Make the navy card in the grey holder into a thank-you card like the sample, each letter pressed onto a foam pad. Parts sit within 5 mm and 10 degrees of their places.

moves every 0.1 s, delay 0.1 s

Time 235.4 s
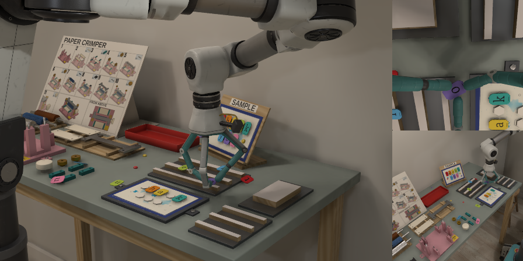C517 R502622535505600502404506473021t500484667i514508667m485509667e544512466

R416501477499530501500
R427504480500528501500
R441506484500525500500
R462505490500517500500
hold
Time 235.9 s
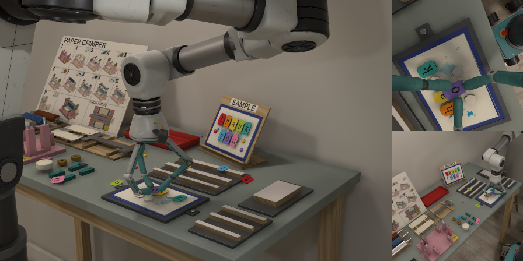C517 R472624526505600500401505511021t500484667i514508667m485509667e538519479

R493501498500504501500
hold
hold
hold
hold
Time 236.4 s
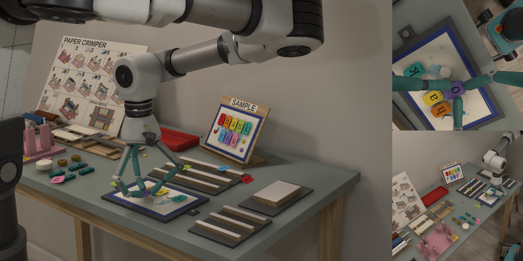C517 R470624525504600499401504516021t500484667i514508667m485509667e536521481

hold
R500500500
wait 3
R499503501
R499507502500501499500
R499508502
